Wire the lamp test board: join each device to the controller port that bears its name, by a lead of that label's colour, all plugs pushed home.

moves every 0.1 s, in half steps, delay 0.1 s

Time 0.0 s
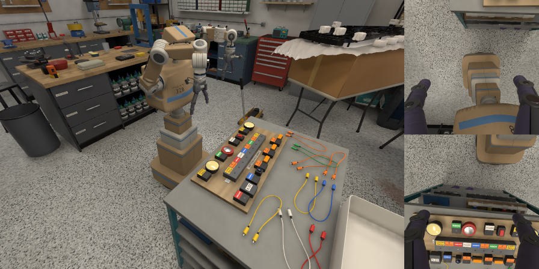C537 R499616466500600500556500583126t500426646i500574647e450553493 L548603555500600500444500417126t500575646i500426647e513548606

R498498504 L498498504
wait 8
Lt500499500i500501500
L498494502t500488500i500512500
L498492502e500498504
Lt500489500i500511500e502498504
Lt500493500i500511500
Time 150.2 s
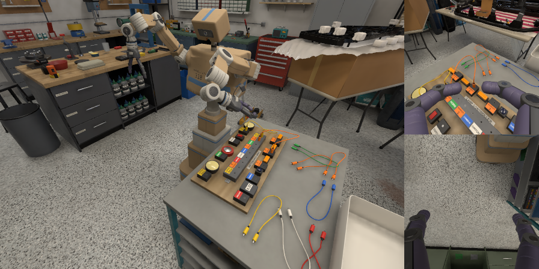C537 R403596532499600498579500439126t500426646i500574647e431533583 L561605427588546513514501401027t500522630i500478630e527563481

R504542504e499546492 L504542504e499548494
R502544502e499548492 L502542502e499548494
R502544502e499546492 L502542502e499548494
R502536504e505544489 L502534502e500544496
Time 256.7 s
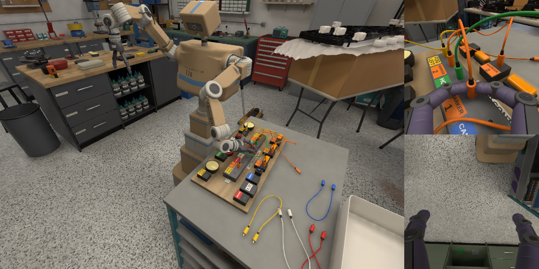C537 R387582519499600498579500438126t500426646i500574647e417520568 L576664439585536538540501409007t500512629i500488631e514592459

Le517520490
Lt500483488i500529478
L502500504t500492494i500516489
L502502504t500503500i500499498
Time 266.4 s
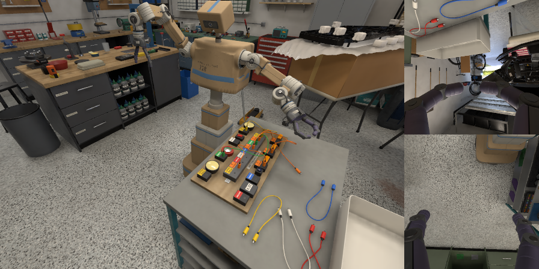C537 R412582550499600498579500439126t500426646i500574647e441520598 L619615398543541420588500547022t500520630i500481630e632600491

B479501500
hold
hold
hold
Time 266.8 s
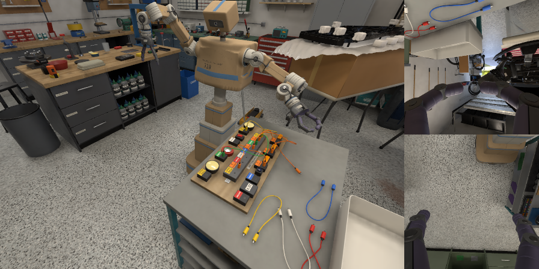C537 R419581558498600498579500439126t500426646i500574647e448521606 L626615407543541419588500547022t500520630i500481630e639600499

hold
hold
hold
hold
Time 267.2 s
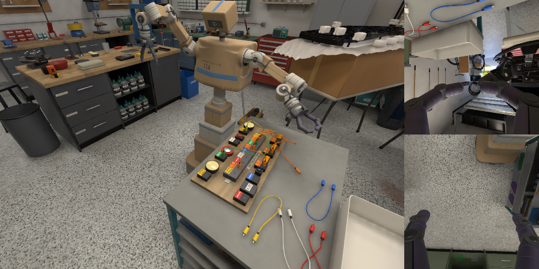C537 R418582558499600498579500439126t500426646i500574647e448520606 L625615406543541419588500547022t500520630i500481630e639600499

hold
hold
hold
L501520506506502503500
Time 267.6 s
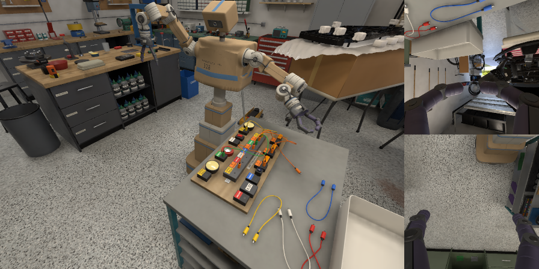C537 R418582557499600498579500439126t500426646i500574647e448520606 L625615406543541420588500547022t500520630i500481630e639600499

L503548508515504507500
L503570508525506509500
L505582506533510513500
L502588502540512516500
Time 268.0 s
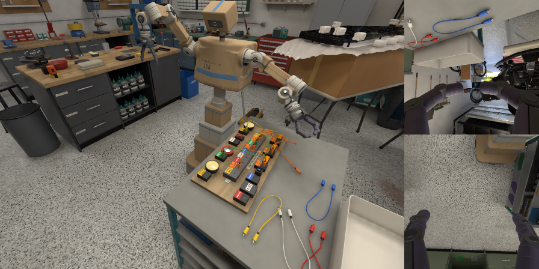C537 R418582558499600498579500439126t500426646i500574647e448520606 L626626407538553424590499544022t500520630i500481630e638603499

L504592502544512518500
L502592504544514518500
L502594504542514518500
L502588504534512517500
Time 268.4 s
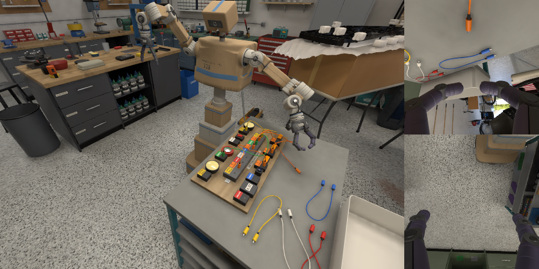C537 R418582557499600498579500439126t500426646i500574647e448520606 L626645407525575439593498536022t500520630i500481630e634604497

L502582504526508513500
L503568506515504507500
L503550506504502502500
L503526506
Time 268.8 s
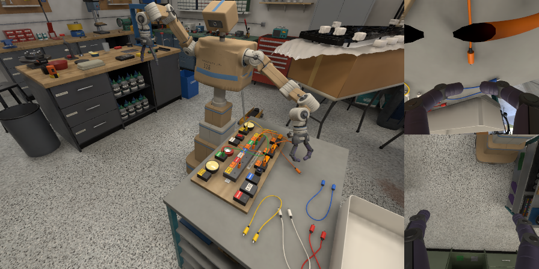C537 R418582557499600498579500439126t500426646i500574647e448520606 L626663407514588454595500530022t500520630i500481630e629604493

hold
hold
hold
L498516500
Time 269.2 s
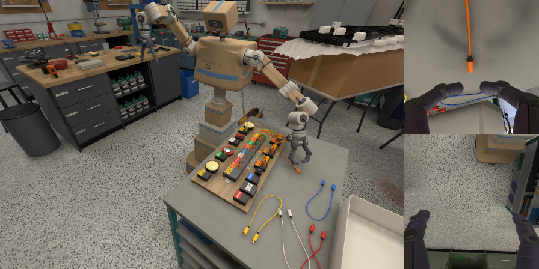C537 R418582558499600498579500439126t500426646i500574647e448520606 L626667407514588454596500529022t500520630i500481630e629606494

L498536498
L498546500
L498542502
L498534502
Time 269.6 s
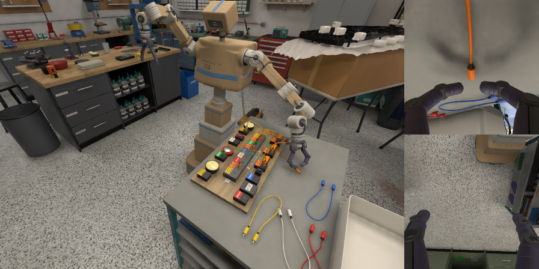C537 R418582557499600498579500439126t500426646i500574647e448520606 L626673406514588454596500529022t500520630i500481630e628608494

L498526504
L498514504
hold
hold
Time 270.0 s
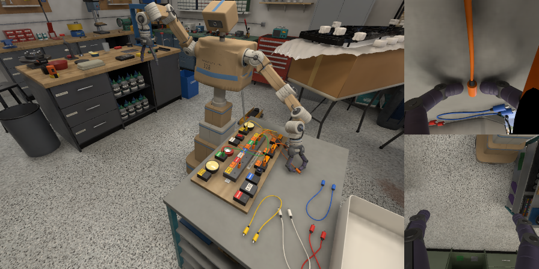C537 R418582558499600498579500439126t500426646i500574647e448520606 L626679406514588454596500529022t500519630i500481630e626610494

hold
hold
Lt500496500i500505500
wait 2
Lt500497500i500505500
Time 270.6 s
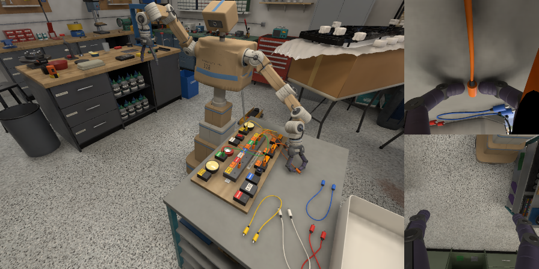C537 R418582558499600498579500439126t500426646i500574647e448520606 L626680406514588454596500529016t500517630i500484630e626610494

Li500505500
Lt500497500
Lt500495496i500510494
Lt500487491i500521485
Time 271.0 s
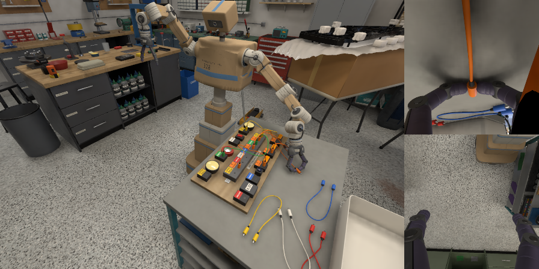C537 R418582558499600498579500439126t500426646i500574647e448520606 L626679406514588454596500529011t500514630i500487631e626610494

L500494504t500485489i500524481
L500474504t500489492i500519487
L500456504t500490495i500516491
L498444504t500492496i500514493
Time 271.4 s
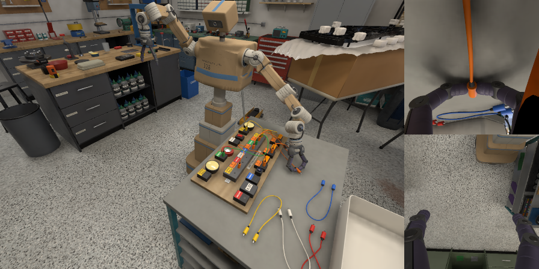C537 R418582557499600498579500439126t500426646i500574647e448520606 L626678406514588454596500530008t500513629i500489629e626610494

L498444504
L500460504i500514492
hold
hold
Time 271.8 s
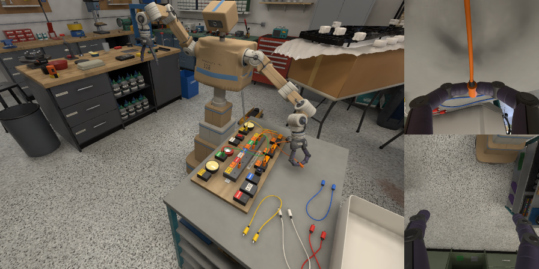C537 R418582558499600498579500439126t500426646i500574647e448520606 L626669406514587454596500530008t500513629i500489630e628606494

hold
hold
hold
L498498504
hold
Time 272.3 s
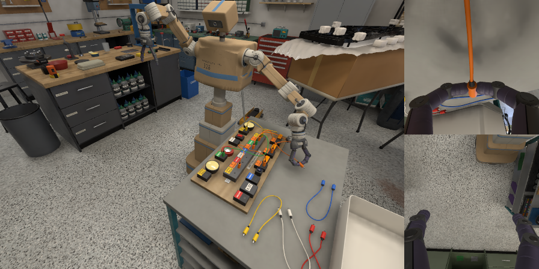C537 R418582558499600498579500439126t500426646i500574647e448520606 L626669406514588454596500530008t500513629i500489630e628606494

hold
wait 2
L516476516495490509500
L534456533490478519500
L549440545485466528500t500490495i500516491
